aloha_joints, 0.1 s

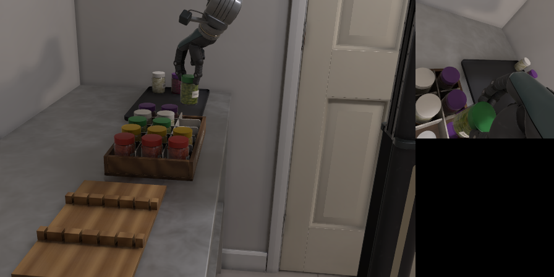R joints 76 42 -111 121 36 -97 134, 445 -149 171, 1 0 -100, 70 -71 1, 39, tips 15 19 124, 24 73 125, 6 74 125, -10 42 56, -22 42 51. Torso joints 872. Base. Camera 316 1021 446, 6 -93 -36, -100 -8 3
[1.320, 0.732, -1.932, 2.114, 0.627, -1.688, 2.345, 0.41, 0.015, 0.019, 0.124, 0.024, 0.073, 0.125, 0.006, 0.074, 0.125, -0.010, 0.042, 0.056, -0.022, 0.042, 0.051, 0.872, 0.000, 0.000, 0.000]

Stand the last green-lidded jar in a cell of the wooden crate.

[1.285, 0.568, -1.882, 2.060, 0.682, -1.777, 2.405, 0.25, 0.016, 0.033, 0.121, 0.023, 0.065, 0.124, 0.006, 0.066, 0.123, -0.011, 0.042, 0.057, -0.021, 0.041, 0.051, 0.872, 0.000, 0.000, 0.000]
